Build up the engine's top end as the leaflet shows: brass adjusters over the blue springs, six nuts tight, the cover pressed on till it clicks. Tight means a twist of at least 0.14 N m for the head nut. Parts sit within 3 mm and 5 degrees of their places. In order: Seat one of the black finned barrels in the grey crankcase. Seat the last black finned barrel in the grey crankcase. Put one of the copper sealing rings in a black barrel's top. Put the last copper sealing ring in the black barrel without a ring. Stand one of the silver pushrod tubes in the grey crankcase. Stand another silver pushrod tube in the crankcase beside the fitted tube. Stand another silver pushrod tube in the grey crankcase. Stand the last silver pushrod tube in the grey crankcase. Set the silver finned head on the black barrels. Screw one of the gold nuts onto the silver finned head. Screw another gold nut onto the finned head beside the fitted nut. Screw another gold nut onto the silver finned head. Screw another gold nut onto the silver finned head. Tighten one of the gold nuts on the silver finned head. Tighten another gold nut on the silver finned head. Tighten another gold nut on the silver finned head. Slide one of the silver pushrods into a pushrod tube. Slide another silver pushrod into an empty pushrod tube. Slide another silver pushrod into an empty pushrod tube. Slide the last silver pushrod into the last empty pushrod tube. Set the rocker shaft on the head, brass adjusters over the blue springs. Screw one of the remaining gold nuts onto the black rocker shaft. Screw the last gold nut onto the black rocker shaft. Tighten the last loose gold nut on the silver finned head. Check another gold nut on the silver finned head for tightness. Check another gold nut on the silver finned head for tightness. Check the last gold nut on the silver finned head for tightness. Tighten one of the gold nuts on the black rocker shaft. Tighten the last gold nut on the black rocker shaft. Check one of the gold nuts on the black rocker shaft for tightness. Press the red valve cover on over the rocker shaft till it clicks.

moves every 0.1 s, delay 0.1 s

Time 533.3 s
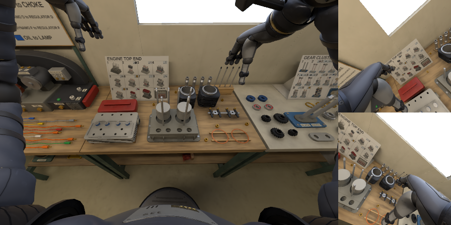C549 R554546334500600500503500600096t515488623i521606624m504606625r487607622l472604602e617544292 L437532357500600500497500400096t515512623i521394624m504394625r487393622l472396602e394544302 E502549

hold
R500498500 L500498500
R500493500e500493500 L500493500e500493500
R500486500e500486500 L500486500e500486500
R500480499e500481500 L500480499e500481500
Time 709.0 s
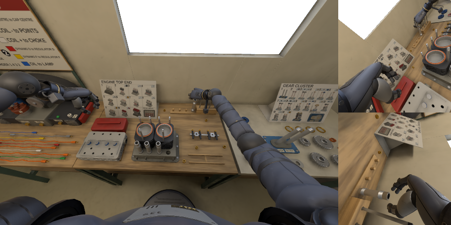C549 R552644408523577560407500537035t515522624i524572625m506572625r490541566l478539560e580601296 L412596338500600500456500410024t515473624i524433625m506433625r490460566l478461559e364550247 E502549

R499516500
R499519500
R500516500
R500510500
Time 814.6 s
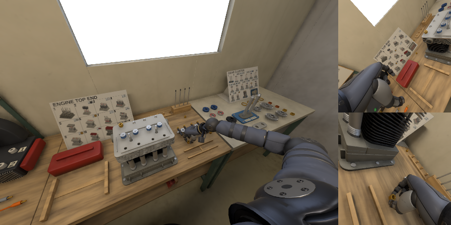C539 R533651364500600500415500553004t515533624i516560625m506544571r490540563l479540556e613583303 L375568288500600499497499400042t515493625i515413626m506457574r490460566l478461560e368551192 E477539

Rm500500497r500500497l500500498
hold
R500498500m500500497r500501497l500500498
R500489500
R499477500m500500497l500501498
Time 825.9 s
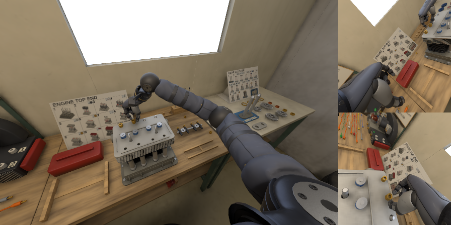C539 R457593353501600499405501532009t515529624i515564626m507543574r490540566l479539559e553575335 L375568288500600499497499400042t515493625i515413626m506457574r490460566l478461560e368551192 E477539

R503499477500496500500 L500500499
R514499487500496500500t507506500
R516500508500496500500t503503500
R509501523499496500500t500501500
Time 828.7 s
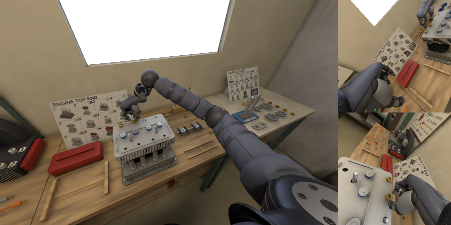C539 R456593352501600500400501497010t514529624i515564626m507543574r490540566l479539559e550576335 L375568288500600499497499400042t515493625i515413626m506457574r490460566l478461560e368551191 E477539

R511499480500496500500t504502500 L501499499
R517499493500496500500t507506500
R512500513500496500500t503503500 L500500499
R501501524500496500500t500501500
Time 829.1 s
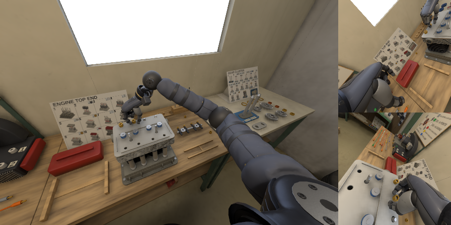C539 R461592348501600501400501491009t516530625i515564626m507543574r490540566l479539559e554576336 L375567289500600499497500400042t515493625i515413626m506457574r490460566l478461560e368551193 E477539

R489501520500497500500t499499500
R484501506500497500500 L500500502
R489500486500496500500
R501499475500496500500
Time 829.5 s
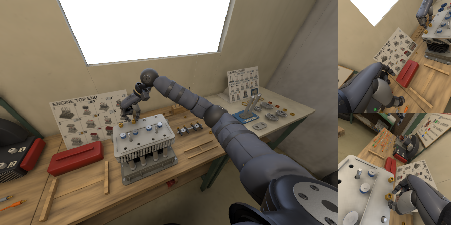C539 R456592352501600500401501485010t515529625i515564626m507543574r490540566l479539559e549574335 L375568288500600499497499400042t515493625i515413626m506457574r490460566l478461560e368551192 E477539

R513499481500496500500t503502500
R518499496500496500500t505506499
R510500515500496500500
R497501524499496500500t500501500
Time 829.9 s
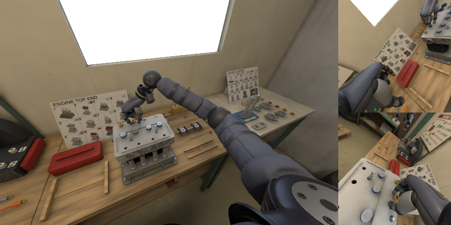C539 R461592348501600501402501479009t515530624i516564626m507543574r490540566l479539559e552576336 L375567289500600500497500400042t515493625i515413626m506457574r490460566l478461560e368551193 E477539

R486501518500497500500 L499501501
R483501503500497500500t500499500
R491500485501496500500
R504499476501496500500 L501499499
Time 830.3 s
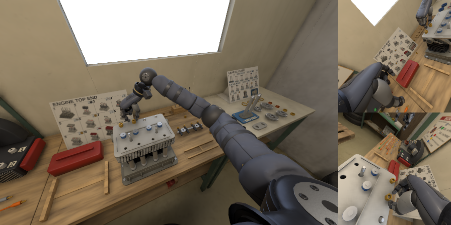C539 R456592352500600500404500474010t515529624i515564626m507543574r490540566l479539559e547574335 L375568288500600499497499400042t515493625i515413626m506457574r490460566l478461560e368551192 E477539

R515499483500496500500t503502500
R518499497499496500500t506506500
R508500515499496500500t502503500
R495501524500496500500t500501500 L499501500
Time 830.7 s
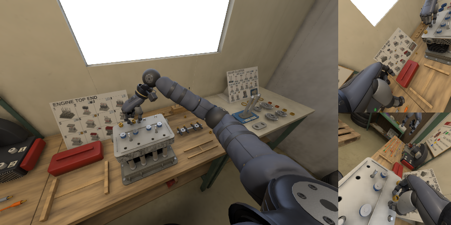C539 R461592349500600500405501468009t516529625i515564626m507543574r490540566l479539559e550576336 L375567289500600499497499400042t515493625i515413626m506457574r490460566l478461560e368551193 E477539

R485501516500497500500t499500500
R483501501500497500500e485494500 L500500502
R493499484501496500500e497498500
R507499476501496500500 L501499499
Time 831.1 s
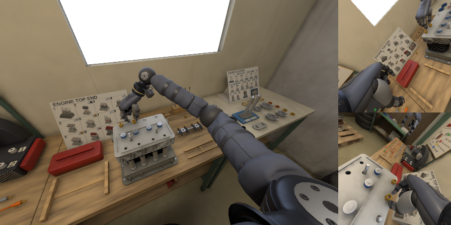C539 R456593352500600500407500462009t514529625i515564626m507543574r490540566l479539559e544574335 L375568289500600499497499400042t515493625i515413626m506457574r490460566l478461560e368551192 E477539

R517500485500496500500
R519499500499496500500t507505499
R506499516499496500500t503503499
R493501522500496500500t500501500
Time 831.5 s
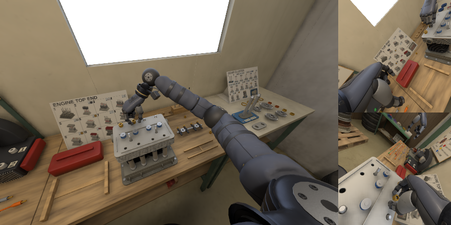C539 R462592349500600500410500457009t516530624i516564626m507543574r490540566l479539559e549575336 L375568289500600500497500400042t515493625i515413626m506457574r490460566l478461560e368551192 E477539

R490501511t499500500 L499501501
R495501496t499496500i499499499
R499500491
R502499495
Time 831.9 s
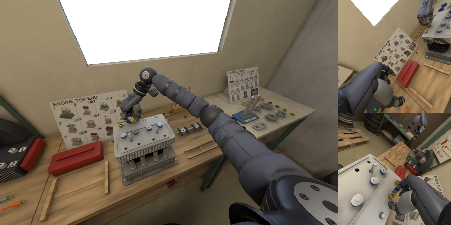C539 R459593351500600500411501454011t515528624i515566625m507543574r490540566l479539559e545574335 L375568288500600499497499400042t515493625i515413626m506457574r490460566l478461560e368551192 E477539

Ri500501500
hold
hold
R500500500
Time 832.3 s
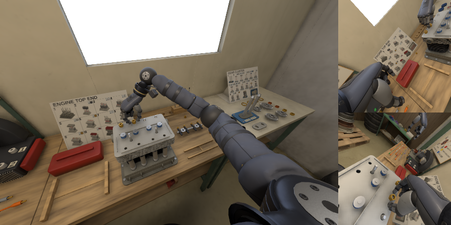C539 R459593350500600501411501454014t515526624i515567625m507543574r490540566l479539559e545574335 L375568288500600499497499400042t515493625i515413626m506457574r490460566l478461560e368551192 E477539

hold
hold
hold
hold
hold
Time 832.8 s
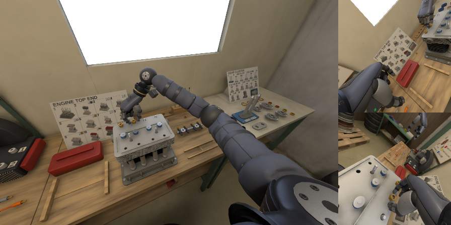C539 R459593350500600501411501454014t515526624i515567625m507543574r490540566l479539559e545574335 L375568288500600499497499400042t515493625i515413626m506457574r490460566l478461560e368551192 E477539

R502489500500501500500
R508479502500502500500
R524480507500506500500
R541486512500510500500t500499500i500501500
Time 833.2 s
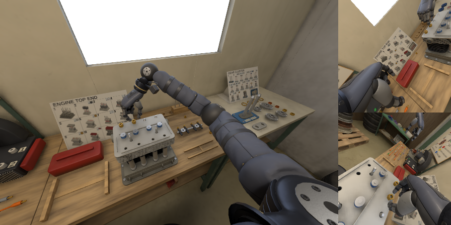C539 R461587351500600501410501457014t515526624i515567625m507543574r490540566l479539559e546572336 L375568288500600499497499400042t515493625i515413626m506457574r490460566l478461560e368551192 E477539

R551490515499513500500e546498499
R552491516499513500500e548496496
R551492516500513500500e546497493
R551493515500513500500
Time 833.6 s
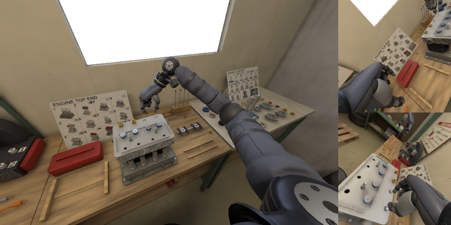C539 R482583357500600500403500474015t515525624i515568625m507543574r490540566l479539559e564571335 L375568288500600499497499400042t515493625i515413626m506457574r490460566l478461560e367551192 E477539

R551495515499514500500
R552496515499514500500
R552497515500513499500
R552498516500513499500t500499500i500501500
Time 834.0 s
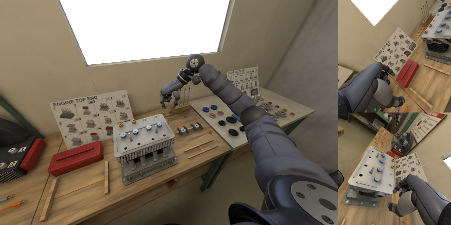C539 R505581364500600500400500495015t515525624i515568625m507543574r490540566l479539559e583571330 L375568288500600499497499400042t515493625i515413626m506457574r490460566l478461560e368551192 E477539

R551500516500513500500 L500500500
R551501515500513500500
R551506515500514499500
R550513515500514499500
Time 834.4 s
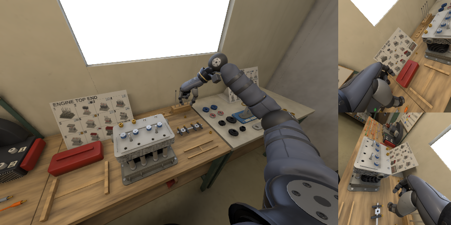C539 R527581371500600500401500515016t515525624i515569625m507543574r490540566l479539559e598570322 L375568288500600499497499400042t515493625i515413626m506457574r490460566l478461560e368551192 E477539

R546522514500512500500
R541530513500511500500e527497474
R535537511500510500500e522496478
R531542509500509500500e519497479
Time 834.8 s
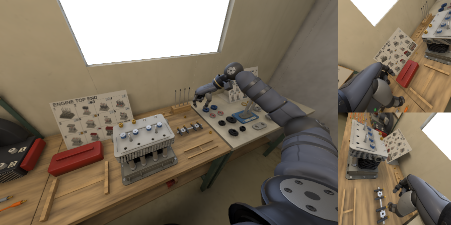C539 R546591377500600500405500532016t515525624i515569625m507543574r490540566l479539559e611568311 L375568289500600499497499400042t515493625i515413626m506457574r490460566l478461560e368551192 E477539

R529545508500509500500
R528545508500509500500
R528545508500509500500
R528545509500509500500
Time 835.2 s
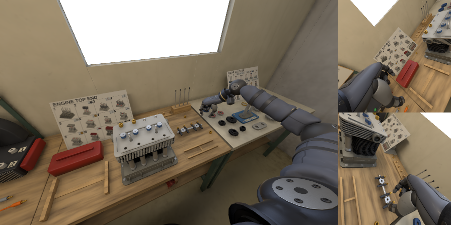C539 R557608380500600500410500543016t515525624i515569625m507543574r490540566l479539559e618567303 L375568288500600499497499400042t515493625i515413626m506457574r490460566l478461560e368551192 E477539

R527546509500508500500
R527545508500508500500t501499500i500501500
R525542507501508499500
R521538506501506499500t500499500
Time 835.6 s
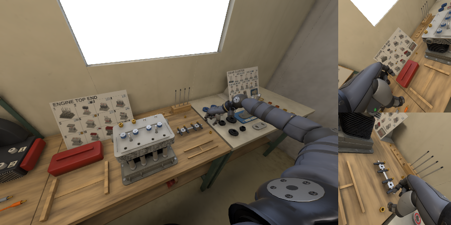C539 R571630384499600499417500556017t515524624i515570625m507543574r490540566l479539559e619570301 L375568288500600499497499400042t515493625i515413626m506457574r490460566l478461560e368551192 E477539

R512531503500504500500
R505523501
R501512501
R500504500
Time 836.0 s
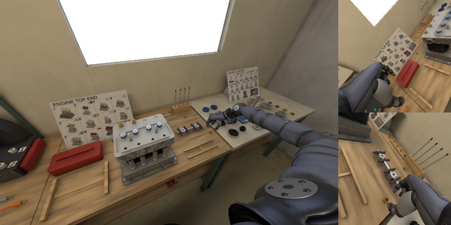C539 R575643385499600499420500560018t515524624i515570625m507543574r490540566l479539559e618574300 L375568288500600499497499400042t515493625i515413626m506457574r490460566l478461560e368551192 E477539

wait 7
R499500500
hold
R499500500
hold
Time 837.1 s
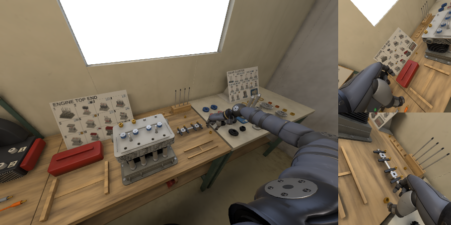C539 R575643386500600499420500560018t515524624i515570625m507543574r490540566l479539559e618574301 L375568288500600499497499400042t515493625i515413626m506457574r490460566l478461560e368551192 E477539

hold
R500502500500493500500
R500504499501486500500
R501505500501483500500
R501506499500483500500
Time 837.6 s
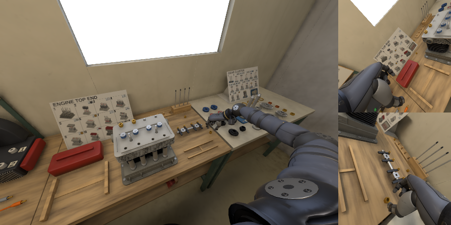C539 R575644385500600500413500548018t515524624i515570625m507543574r490540566l479539559e616576302 L375568288500600499497499400042t515493625i515413626m506457574r490460566l478461560e368551192 E477539

R500506499500483500500
R500506499500483500500
R500507500500484500500e486506513
R500509500500486500500
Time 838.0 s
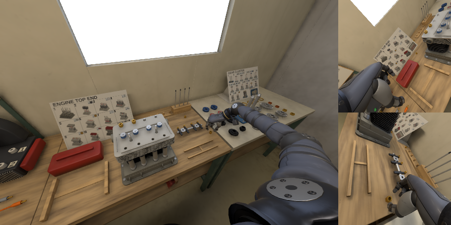C539 R575647385499600500403499525018t515524624i515570625m507543574r490540566l479539559e611582306 L375568288500600499497499400042t515493625i515413626m506457574r490460566l478461560e368551192 E477539

R500511500500491499500
R501512499
R501507499
hold
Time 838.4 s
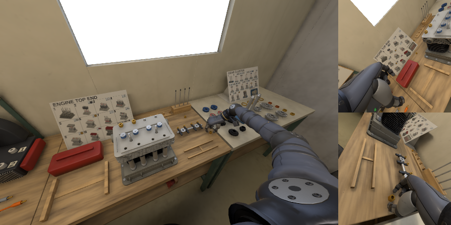C539 R575651385500600500401500514018t515524624i515570625m507543574r490540566l479539559e607584310 L375568288500600499497499400042t515493625i515413626m506457574r490460566l478461560e368551192 E477539

R500500500
Rt500504500i500496500
Ri500495500
Rt500504500i500495500
Rt500504500i500495500
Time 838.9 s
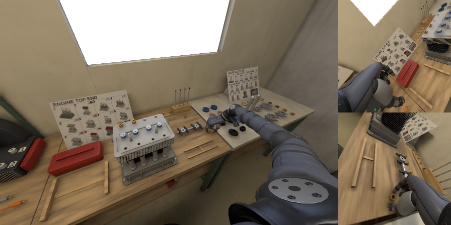C539 R576652385500600500401500514013t515526624i515567626m507543574r490540566l479539559e607584310 L375568288500600499497499400042t515493625i515413626m506457574r490460566l478461560e368551192 E477539

Ri500495500
Rt500503500i500494500
Rt500503500i501494500
Rt500504500i500498500
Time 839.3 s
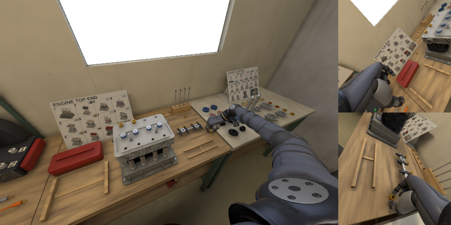C539 R575652385500600500401500514007t515530624i515561626m507543574r490540566l479539559e607584310 L375568288500600499497499400042t515493625i515413626m506457574r490460566l478461560e368551192 E477539

R500500500t500503499i501496498
Rt500507498i501492497m500500497r500500498l500500498
Rt501511497i502488496r500500497
Rt501511497m500500497r500500497l501500497
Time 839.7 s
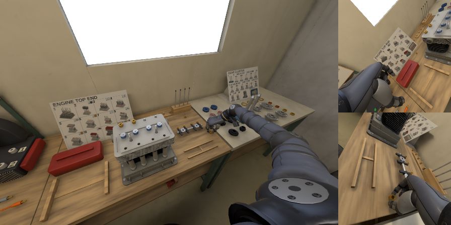C539 R575652385500600500401500514005t515531624i516559625m507543574r490540565l479539559e607584310 L375568288500600499497499400042t515493625i515413626m506457574r490460566l478461560e368551192 E477539

Rt501511497m500500497r500500497
Rm500500497r500500497l501501498
Rm500500497r500500497l500500498
R500498500
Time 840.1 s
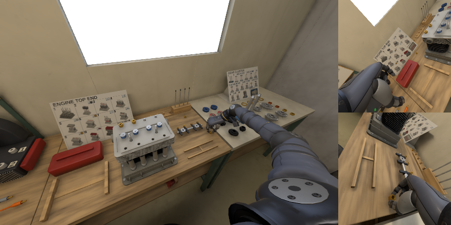C539 R575652385500600500401500514005t515531624i516558625m507543569r490540561l479539556e607584310 L375568288500600499497499400042t515493625i515413626m506457574r490460566l478461560e368551192 E477539

R499488500m500500497r500501497l500500498
R498476499500499500500
R489466497500498500500t502511497m500500497r500501498l500501498
R479460494500496500500
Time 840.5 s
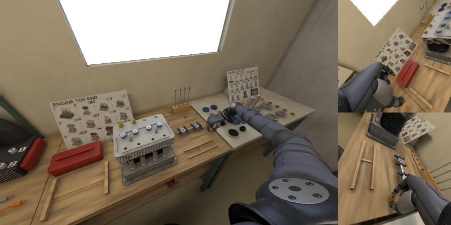C539 R575647385500600500401500514005t515531624i516558625m507544566r490541558l479540553e608582309 L375568288500600499497499400042t515493625i515413626m506457574r490460566l478461560e368551192 E477539

R473457492500495500500m500501498r499501498l500501499
R470456492500494500500
R469455491499494501500
R469455491499494501500
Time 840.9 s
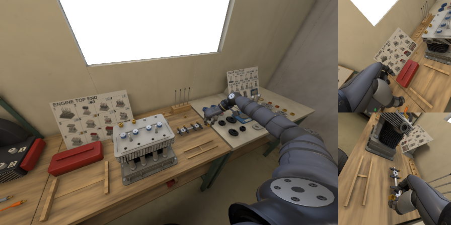C539 R566631382501600501400500508005t516531624i516558625m507544564r490542556l478541552e611577309 L375568288500600499497499400042t515493625i515413626m506457574r490460566l478461560e368551192 E477539

R468457491500494500500m500501499r500501500l500501499
R466458491500494500500e491492512
R463461490499494500500
R460466488499493500500
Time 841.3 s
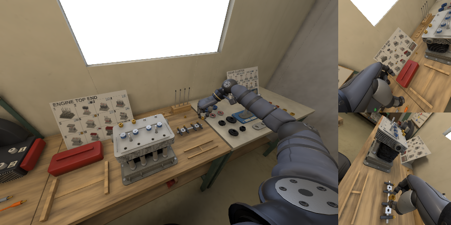C539 R550610378500600501400500498005t516531624i516558625m507545563r490543556l478542551e608573313 L375568288500600499497499400042t515493625i515413626m506457574r490460566l478461560e368551192 E477539

R455473487500492501500
R452478487500492501500
R450483487500492500500
R449486486500492500500
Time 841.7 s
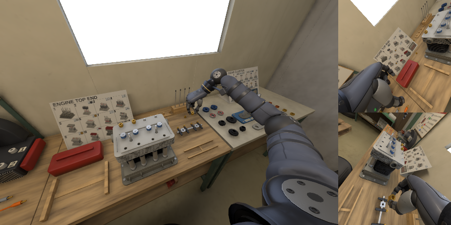C539 R531597373500600500401500487006t516531624i516558625m507546563r490543556l478542551e600573320 L375568288500600499497499400042t515493625i515413626m506457574r490460566l478461560e368551192 E477539

R449487486500492500500e469498519
R449488485500491500500
R449488485500491501500
R448488486500492501500
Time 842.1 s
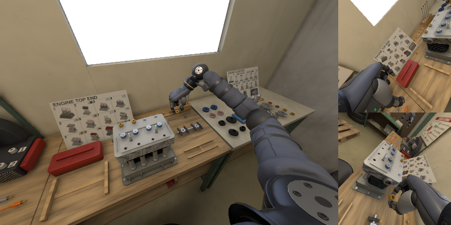C539 R509591367500600500403500474006t516531624i516558625m507546563r490543556l478542551e586573328 L375568288500600499497499400042t515493625i515413626m506457574r490460566l478461560e368551192 E477539

R448488486500492500500
R449488485500492500500
R449488486500492501500
R452489487500492501500
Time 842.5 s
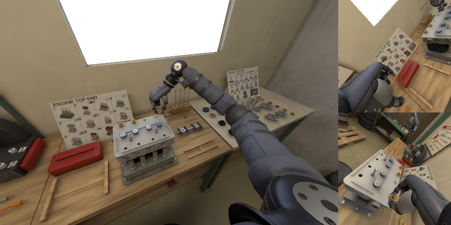C539 R487586360500600500407500462006t516531624i516558625m507546563r490543556l478542551e567572335 L375568288500600499497499400042t515493625i515413626m506457574r490460566l478461560e368551192 E477539

R465497490500494500500e470493504
R480505494500497500500
R492505497
hold
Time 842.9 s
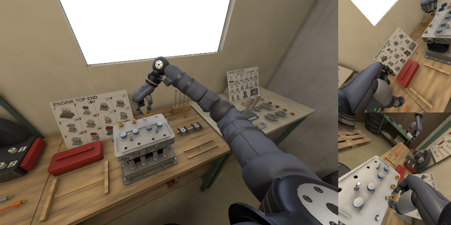C539 R472584356500600500411500455006t516531624i516558625m507546563r490543556l478542551e554569337 L375568288500600499497499400042t515493625i515413626m506457574r490460566l478461560e368551192 E477539

hold
hold
hold
hold
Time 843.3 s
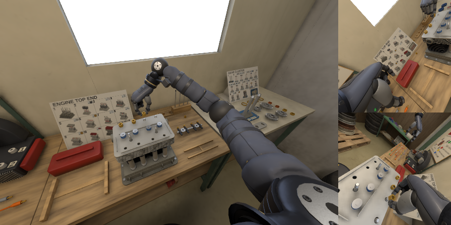C539 R470585356500600500411500454006t516531624i516558625m507546563r490543556l478542551e553569337 L375567288500600499497499400042t515493625i515413626m506457574r490460566l478461560e368551192 E477539

hold
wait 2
R500506500
R499512499
R500512499
